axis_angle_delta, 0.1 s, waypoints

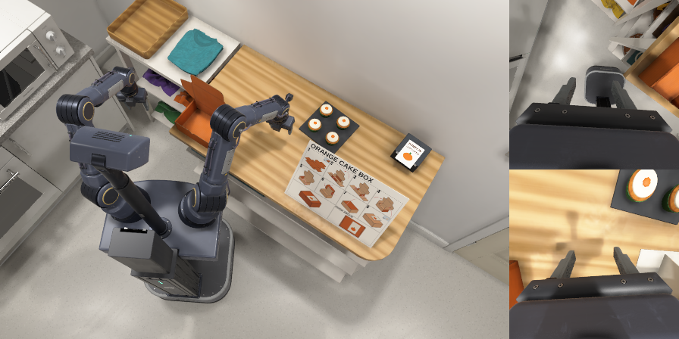R 431 -455 117, 12 -10 -99, -35 -94 6, 70. L 481 165 137, 0 0 -100, 0 -100 0, 66. Base. Camera -402 -407 1671, 38 3 -93, 7 -100 0

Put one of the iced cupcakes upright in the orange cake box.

right position: 4.3 -12.0 -0.3; rotation: -0.22 -0.38 -0.90 18.1
left position: 0.0 0.0 0.0
base: 0.0 0.0 0.0
